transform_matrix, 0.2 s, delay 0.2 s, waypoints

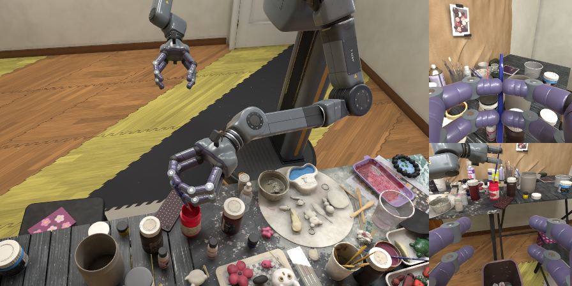R 532 181 168, 14 94 -31, 99 -15 0, 78, tips 22 -48 176, 22 49 176, -22 48 176, -22 -49 176. L 605 698 222, 81 55 -21, 56 -83 0, 0, tips 22 9 155, 22 -7 155, -22 -10 156, -22 10 156. Camera 662 1130 843, -21 -67 -72, -97 24 6
right matrix: 0.047 0.989 0.139 0.532 0.304 -0.147 0.941 0.181 0.951 -0.002 -0.308 0.168; gripper: 0.078; thumb: 0.022 -0.048 0.176; index: 0.022 0.049 0.176; middle: -0.022 0.048 0.176; ring: -0.022 -0.049 0.176
left matrix: 0.172 0.562 0.809 0.605 0.116 -0.827 0.550 0.698 0.978 0.000 -0.207 0.222; gripper: 0.000; thumb: 0.022 0.009 0.155; index: 0.022 -0.007 0.155; middle: -0.022 -0.010 0.156; ring: -0.022 0.010 0.156

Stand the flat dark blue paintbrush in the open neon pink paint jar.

right matrix: 0.047 0.989 0.139 0.531 0.304 -0.147 0.941 0.180 0.951 -0.002 -0.308 0.168
left matrix: 0.180 0.555 0.812 0.593 0.124 -0.832 0.541 0.691 0.976 0.003 -0.219 0.172; index: 0.022 -0.006 0.154; middle: -0.022 -0.007 0.154; ring: -0.022 0.008 0.154
